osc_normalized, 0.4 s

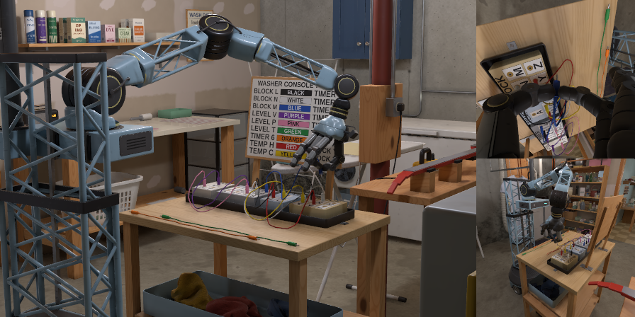R 646 -430 190, -24 20 -95, -88 37 30, 4, tips 0 -13 159, 30 94 177, 0 14 160, -30 95 177. Base. Camera -1437 -1426 607, 83 53 -16, 53 -85 -1

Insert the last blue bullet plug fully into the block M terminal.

[0.352, -0.028, -0.066, 0.311, -0.234, 0.171, 1.00, 0.000, 0.000, 0.000, 0.000, 0.000, 0.000, 0.000, 0.000, 0.000, 0.000, 0.000, 0.000, 0.000, 0.000, 0.000]
